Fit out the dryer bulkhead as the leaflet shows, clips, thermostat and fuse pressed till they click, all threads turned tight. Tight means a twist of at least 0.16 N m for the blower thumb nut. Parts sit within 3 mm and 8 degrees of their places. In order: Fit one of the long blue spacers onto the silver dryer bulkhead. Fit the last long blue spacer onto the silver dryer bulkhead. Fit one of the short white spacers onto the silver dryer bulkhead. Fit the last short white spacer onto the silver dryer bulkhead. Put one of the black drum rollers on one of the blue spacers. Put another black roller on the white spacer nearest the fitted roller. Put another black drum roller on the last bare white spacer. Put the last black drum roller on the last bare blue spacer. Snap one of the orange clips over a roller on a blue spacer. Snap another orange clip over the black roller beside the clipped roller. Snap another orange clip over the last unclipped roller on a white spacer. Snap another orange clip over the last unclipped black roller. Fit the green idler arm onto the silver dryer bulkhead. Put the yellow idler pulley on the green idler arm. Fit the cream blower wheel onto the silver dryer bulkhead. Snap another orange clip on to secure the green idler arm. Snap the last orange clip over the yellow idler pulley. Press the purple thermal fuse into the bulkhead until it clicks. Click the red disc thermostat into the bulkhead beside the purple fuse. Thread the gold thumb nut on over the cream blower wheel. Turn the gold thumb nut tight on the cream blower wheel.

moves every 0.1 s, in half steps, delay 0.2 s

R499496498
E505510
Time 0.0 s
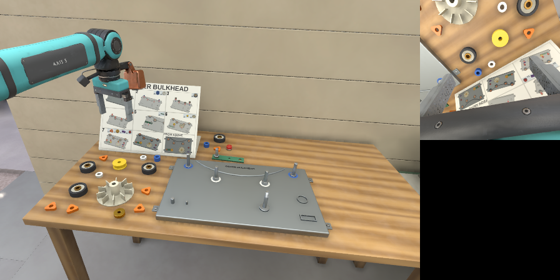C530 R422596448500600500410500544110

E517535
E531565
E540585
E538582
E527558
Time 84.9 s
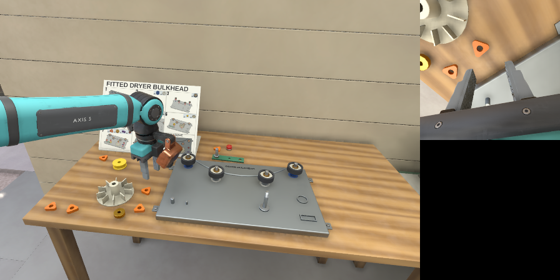C530 R452636418500600501548499588044

R496516498
hold
hold
hold
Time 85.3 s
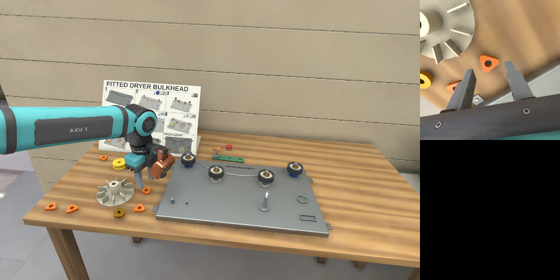C530 R450643417500600500550500587044

hold
hold
R502498499
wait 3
R499512498
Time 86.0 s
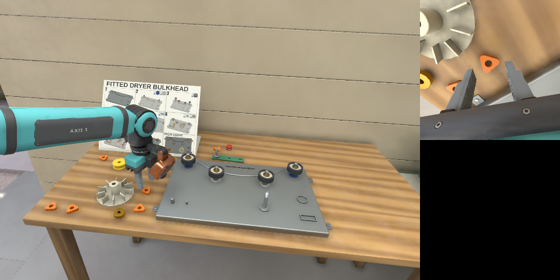C530 R450643417500600500550500587044

R499528498
R499540498
R499538498
R499526498
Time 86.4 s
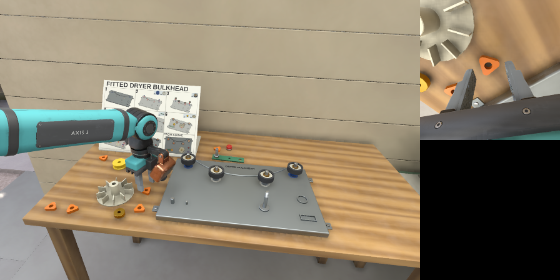C530 R450647417500600500550500587044

R499514498
hold
hold
R499498498502500499460
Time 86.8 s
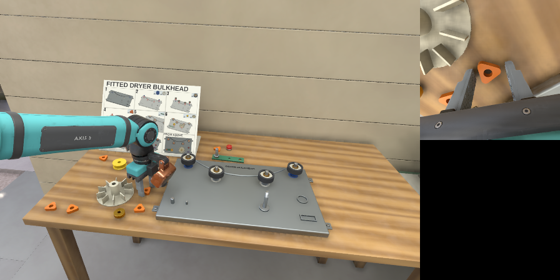C530 R450651417500600500550500587044

R499498498502500499460
R499496498500500500468
hold
R500494500
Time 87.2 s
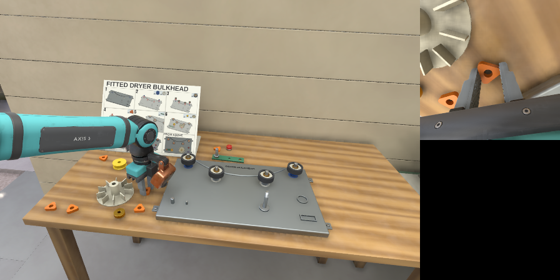C530 R450651417500600500550500587028

R500476500
R500450500
R508416507502496499500
R519394517502494499500
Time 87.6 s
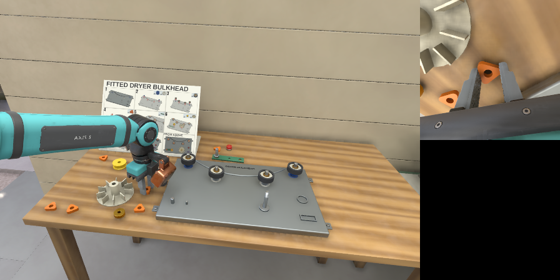C530 R450648417500600500550500587028

R540392537500490500500
R559408557500490500500
R576442575498490501500
R586468586500492500500
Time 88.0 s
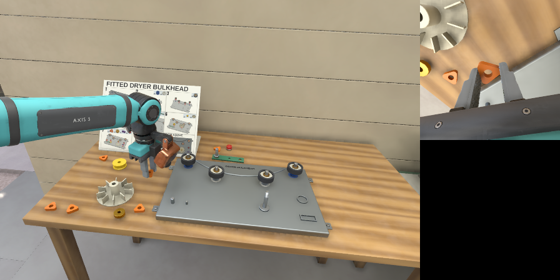C530 R456630423500600500545500589028

R591488591500492500500
R592496591502490499500
R585502584502492499500
R573506571502492499500
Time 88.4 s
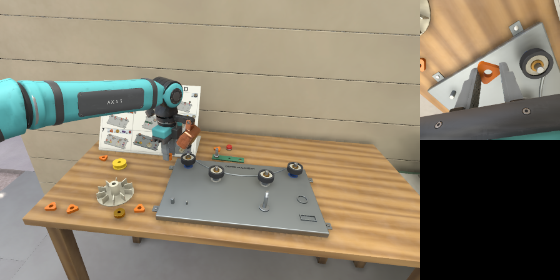C530 R472627439500600500540500591028

R552510552
R533512532
R515510516
R504502505499500498500
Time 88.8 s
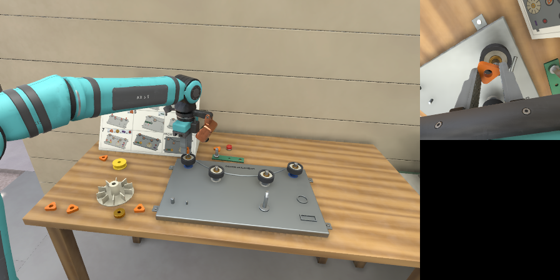C530 R483629449499600500537500593028

hold
hold
hold
R497506499500498500500
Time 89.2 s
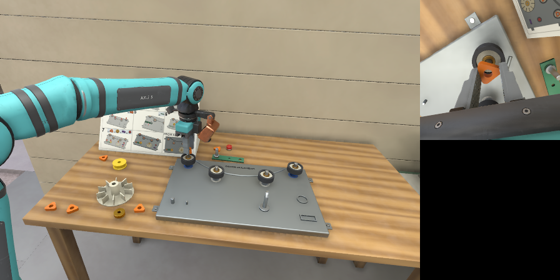C530 R484629450500600500537500593028

R497512499500494500500
R497516499500482500500
R498512501500468500500
R498508501500458500500
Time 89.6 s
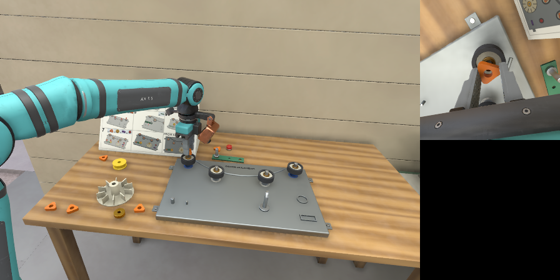C530 R484632450500600500533500594028

R498508501500458500500
R498504498500472500500
R498500498502486500500
hold
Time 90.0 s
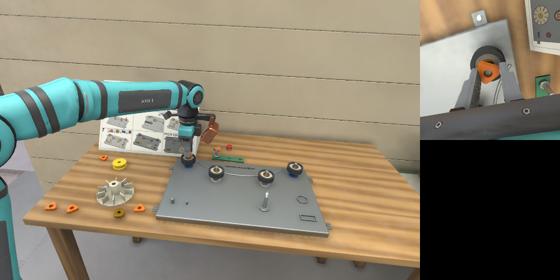C530 R484634450500600500510500599028

hold
hold
R498506498
R498516498
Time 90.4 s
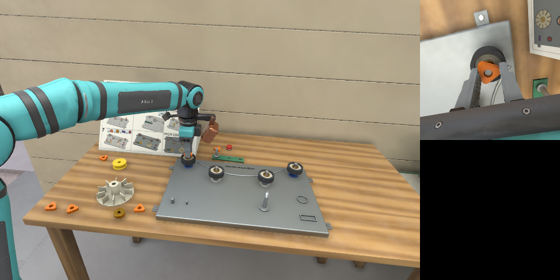C530 R484634450500600501509499600028

R498526498
R498530500
R498528498
R498526498498500500500
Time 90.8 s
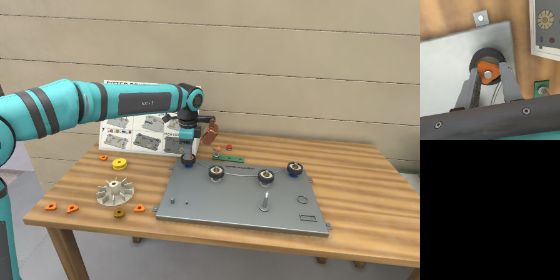C530 R484636450500600501509499600028

R498508498
R498492498
R498488498
hold
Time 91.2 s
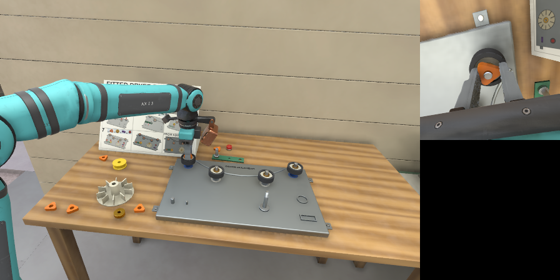C530 R484636450500600500509500600028

hold
R498488498500500500513
hold
hold
hold
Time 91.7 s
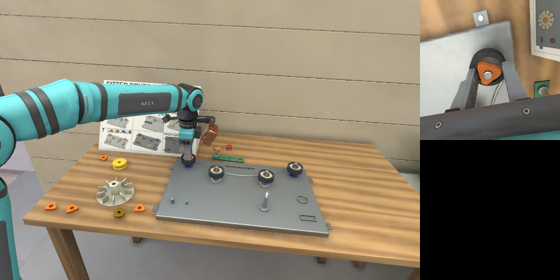C530 R483635450500600501509499600041

R498494498
R495474494
R491454487500498500503
R470448456500494500500
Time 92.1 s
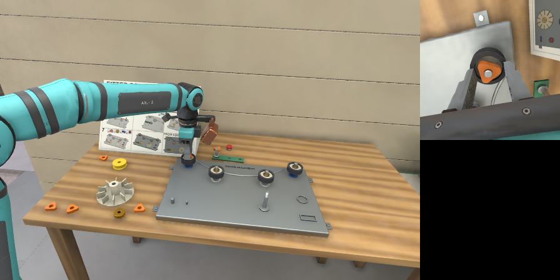C530 R483634450500600500509500600041

R449458424500492500500
R430472395500490500500
R425486386500490500500
R425496385500488500500
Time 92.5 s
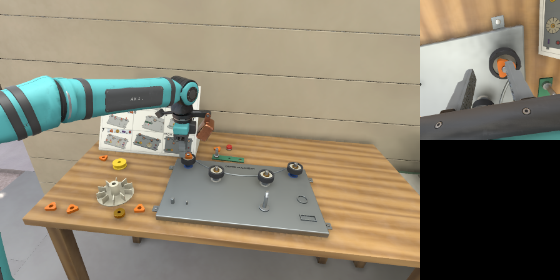C530 R476627439500600501505499600044

R425498384498488500500
R425498383498488500500
R425500383498490500500
R427516388500490500500
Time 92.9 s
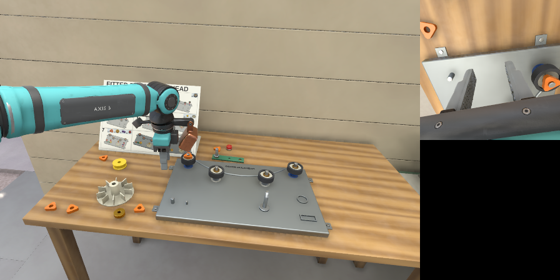C530 R463627419500600500497500600044

R432534397500490500500
R447558419500490500500
R464570445498492500500
R482566472498494500500
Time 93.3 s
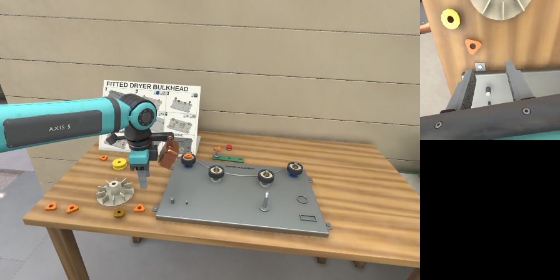C530 R450634399500600501490499600044

R491550487
R496528496500498500500
R498510498
hold
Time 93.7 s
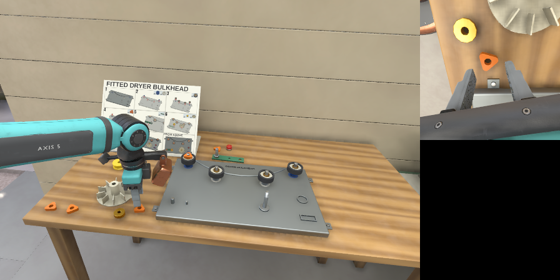C530 R449643397500600500488500599044

hold
R500512498
R500528498
R500538498
R500536500
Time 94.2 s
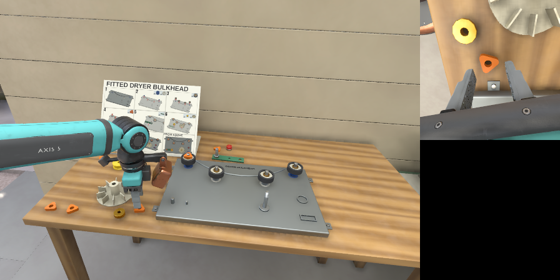C530 R449644397500600500488500599044

R498526498
R498514498
hold
hold
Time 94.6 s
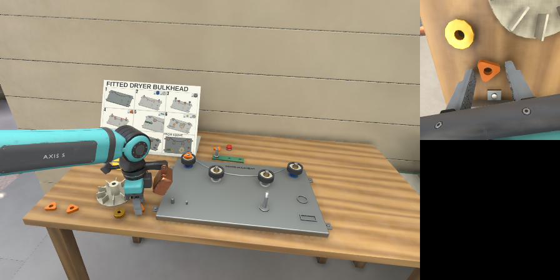C530 R449651397500600500488500599044

R498498500500500500460
R498498500500500500460
R498498500500500500466
R500498498
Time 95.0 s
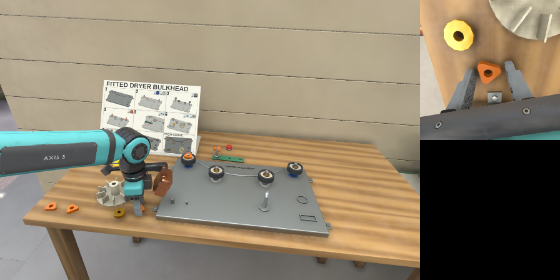C530 R449651397500600500488500599028

R500494498
R500476498
R502450500
R509418505500498500500
R523398513
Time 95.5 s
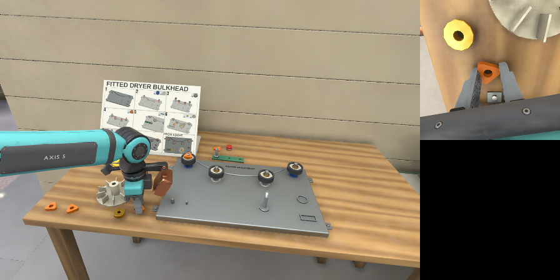C530 R449649397500600500488500599028

R549396528500496500500
R573410542
R594438553500496500500
R607464559
